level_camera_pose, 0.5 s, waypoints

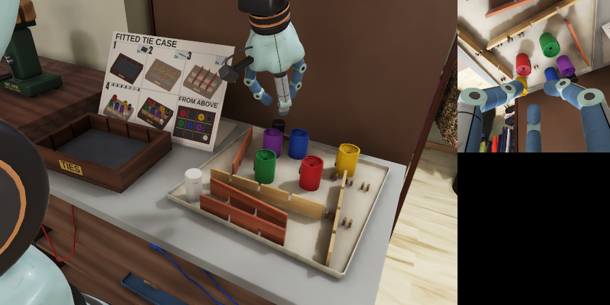R 95 249 575, 22 93 30, -13 -28 95, 30, tips 0 -23 147, 20 11 147, -20 11 147. Base. Camera 488, 1 53 85, 100 -1 0
R524562394522593530487472595030t500500500i500500500m500500500 B500500500

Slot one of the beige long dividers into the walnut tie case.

R522592394504600505538494592031i500501500
